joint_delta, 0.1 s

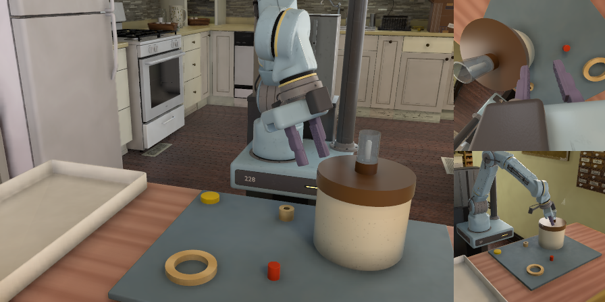R joints 2 28 19 94 2 52 -61, 597 181 1015, 17 39 -91, 80 -59 -11, 35. Torso joints 468. Camera 1270 251 1249, -89 -30 -34, -32 95 0

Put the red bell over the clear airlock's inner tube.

R451541440470454507593500
